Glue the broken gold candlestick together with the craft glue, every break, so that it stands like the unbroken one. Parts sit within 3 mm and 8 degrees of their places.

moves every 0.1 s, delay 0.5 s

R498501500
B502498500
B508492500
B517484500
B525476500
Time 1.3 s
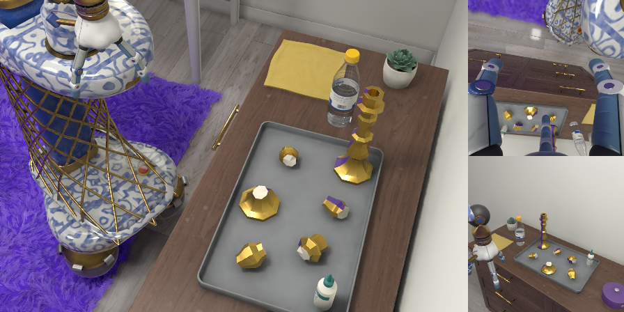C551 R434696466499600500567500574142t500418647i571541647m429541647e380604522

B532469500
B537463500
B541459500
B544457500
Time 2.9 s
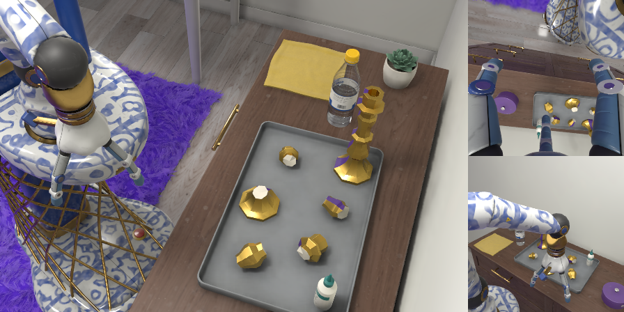C551 R438696399499600499567501574142t500418647i571541647m429541647e379605458

R498500506
hold
hold
R511503501498514496500t500503500i498499500m502499500
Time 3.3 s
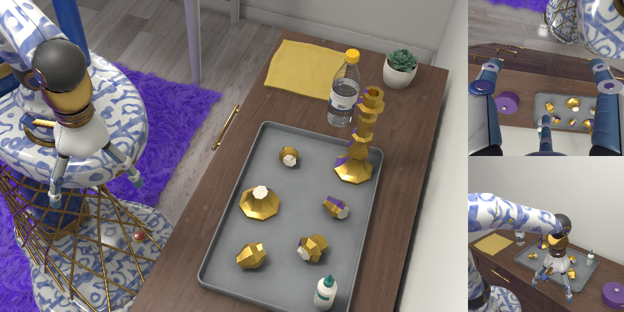C551 R437696399499600499567501574142t500418647i571541647m429541647e378606456

R525507498495529492500t500508500i493496500m507496500
R532509497494535490500t500512500i490494500m510494500
R532510496494535489500t500511500i491495500m509494500
R531510496495535488500t500508500i491495500m509495500
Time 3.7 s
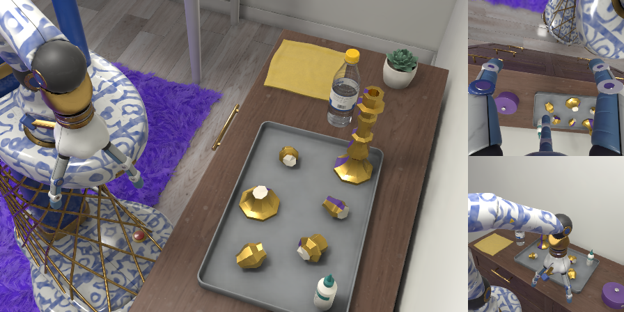C551 R437696399499600500567500574142t500418647i571541647m429541647e379606456

R531510496497534487500t500506500i491495500m509495500
R531511496498534485500t500505500i491495500m509495500
R531511496498534484500t500505500i491495500m509495500
R531511497499533483500t500506500i491495500m509495500
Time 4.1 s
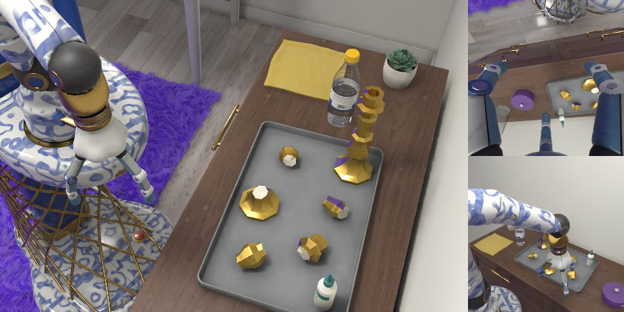C551 R449699396509599491590496542128t500428647i563536647m437536647e384604457

R531511497500533482500t500507500i491494500m509495500
R531511496501532481500t500508500i490494500m510495500
R532512496502531480500t500508500i490494500m510494500
R533512496502530478500t500508500i490494500m510494500
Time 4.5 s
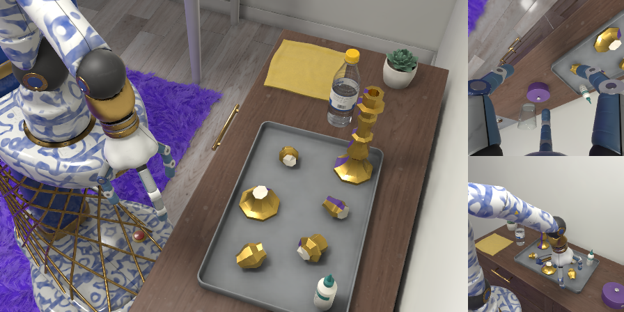C551 R463703392520596479598479494107t500436647i552530647m448530647e394603458

R533513496503530477500t500508500i489494500m510494500
R531516495504529478500t500508500i489494500m511494500
R529517494505527479500t500511500i495497500m505497500
R529516494506526478500t500512500i495497500m505497500
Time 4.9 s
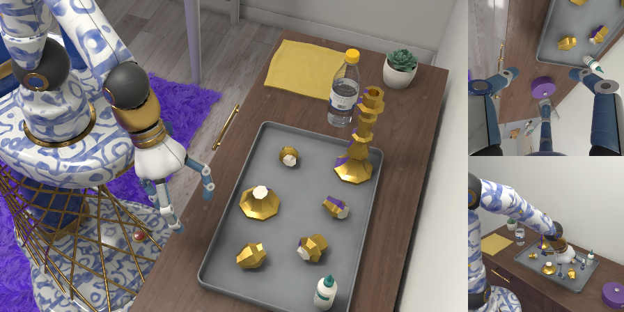C551 R476708389530590469580459456089t500443647i543525647m457525647e406603458

R531515494507526475500t500513500m503498500e526519452
R533517493508526473500t500502499i495497499m505497499e529525451
R534519493509524472500t500508497i487493495m513492495e531530450
R532521493510523471500t500504500i499500500m501500500
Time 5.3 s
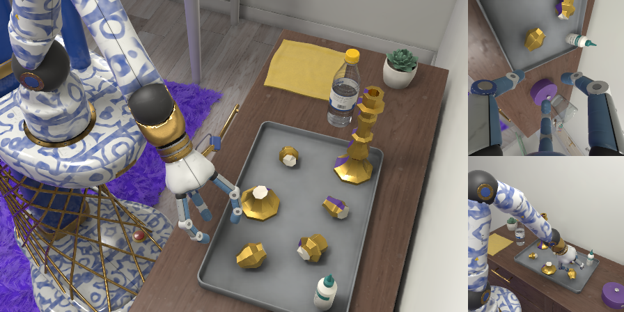C551 R492716384541580457533443425061t500454647i530517647m470518647e421606457

R533521493510522471500t500510498i492496497m508496497
R533522493510520470500t500498501i506503502m494503502
R532523493511519470500t500499501
R526520492509515476500m494503502
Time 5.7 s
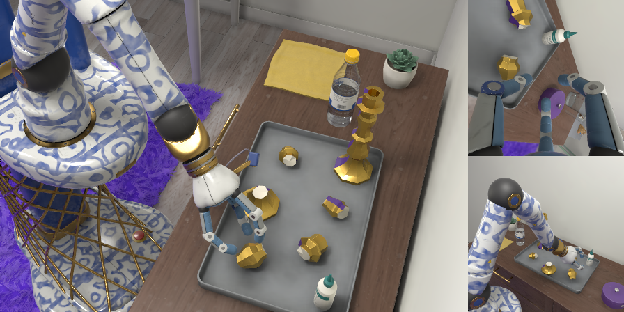C551 R506723381549570447482449416047t500465647i526515647m474515647e428611442

R520516492506510483500
R513510495503505489500t500501500
R507506497502502494500
hold
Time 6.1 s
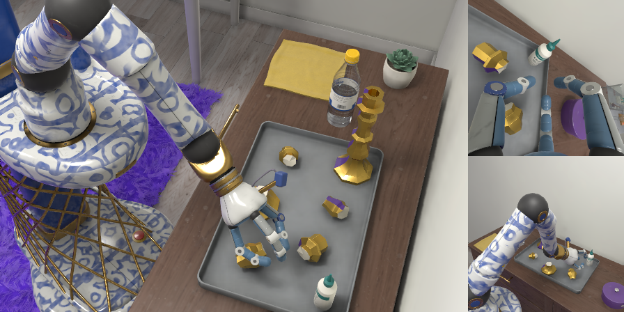C551 R521731377557556440440478423036t500471646i521512645m479512645e438623425

R500501501500500499500
hold
hold
hold
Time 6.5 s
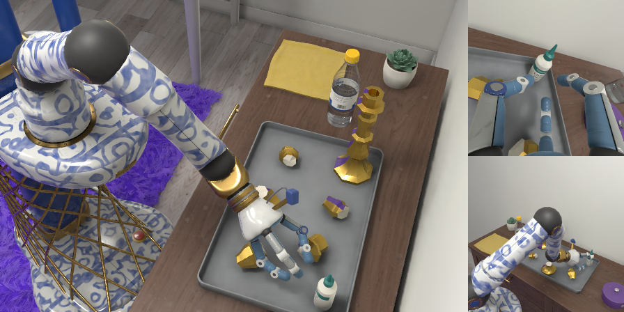C551 R529737374561548437428499431043t500470647i526515646m474515647e445635415

hold
hold
R498500501
R497500501
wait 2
Rt500492500i495497500m504498500
Rt500484500i493496500m508496500
